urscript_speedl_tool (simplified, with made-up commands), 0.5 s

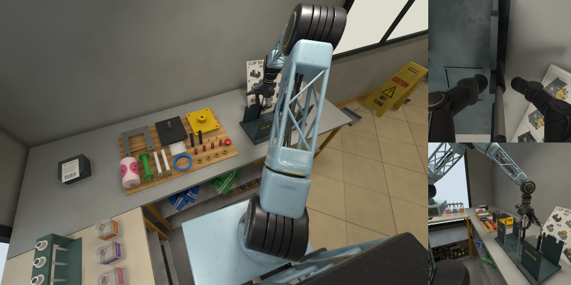R 293 758 860, 0 100 3, -40 -3 91, 34, tips 0 -30 176, 30 121 160, 0 27 178, -30 122 160. Base. Head -19 53. Camera 888, 0 80 60, 100 0 0

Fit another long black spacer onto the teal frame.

speedl(in_tool([-0.001, 0.001, -0.048, 0.00, 0.00, 0.00]), a=5)
rq_move(199)
set_thumb([0.000, 0.000, 0.000])
set_index([0.000, 0.005, -0.003])
set_middle([0.000, 0.000, 0.000])
set_ring([0.000, 0.000, 0.000])
set_base([0.000, 0.000, 0.000])
set_head([0.00, 0.00])
